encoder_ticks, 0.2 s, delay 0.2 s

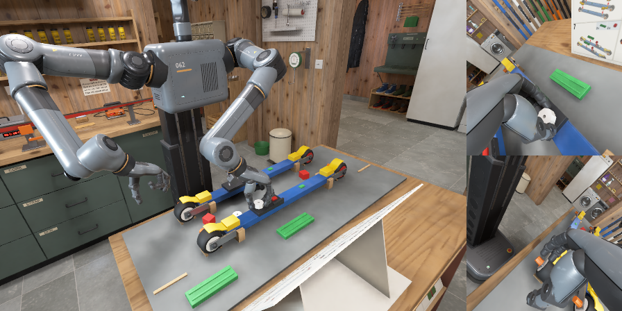R joints 41 109 -85 116 -39 51 59, 314 -314 137, 1 1 -100, -20 98 1, 66, tips 17 5 124, 27 88 125, 6 88 125, -13 41 66. L joints 90 6 -107 77 83 -91 164, 522 -51 89, 0 0 -100, -29 -96 0, 25, tips 17 -25 125, 25 -67 125, 6 -67 125, -13 -40 66. Torso joints 788. Base. Camera 1001 -462 576, -74 50 -45, 59 81 -6
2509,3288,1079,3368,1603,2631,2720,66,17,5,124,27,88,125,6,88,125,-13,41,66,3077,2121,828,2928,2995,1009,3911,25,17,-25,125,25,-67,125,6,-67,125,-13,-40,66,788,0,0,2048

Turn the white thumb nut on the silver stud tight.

2511,3291,1081,3372,1602,2633,2725,66,17,6,124,27,87,125,6,88,125,-13,41,66,3129,2201,754,3106,2836,1143,3766,6,21,-62,108,24,-51,118,6,-50,116,-13,-40,63,785,0,0,2048
